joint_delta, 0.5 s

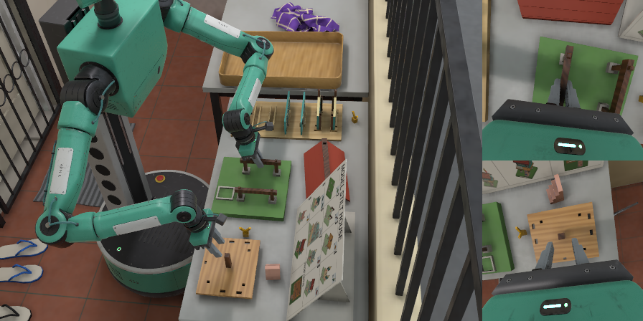R joints 14 63 -16 111 -120 78 14, 550 -444 137, 36 8 -93, 21 -98 -1, 38. L joints 60 13 -85 100 -138 94 94, 538 -35 76, 32 6 -95, 19 -98 0, 11. Torso joints 660. Base. Camera 1069 -1310 1595, -29 61 -74, 94 34 -8

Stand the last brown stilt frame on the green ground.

R501499499499500500499500 L489499491486488484498489 B500500500
